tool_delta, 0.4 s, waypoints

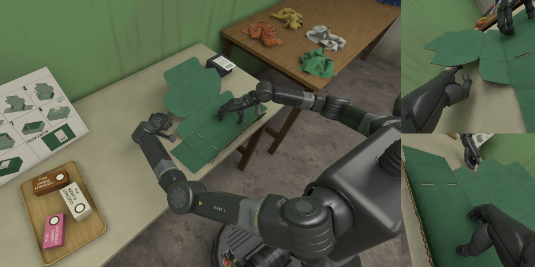R 227 845 738, 0 100 0, -99 0 14, 74, tips 15 2 125, 21 91 126, 4 92 125, -13 93 122, -28 94 107. L -83 855 669, 9 95 29, -26 31 -92, 0, tips 39 -83 86, 29 -140 100, 5 -41 64, -10 -38 58, -21 -38 55. Base. Camera 1644, 8 79 61, 100 -10 0

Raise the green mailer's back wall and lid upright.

R464477463500500509507t500497500i500503500m500503500r500502500l500501500 L500501500500500500500t500500500i499489485m500500500r500501501l500500500 B500500500
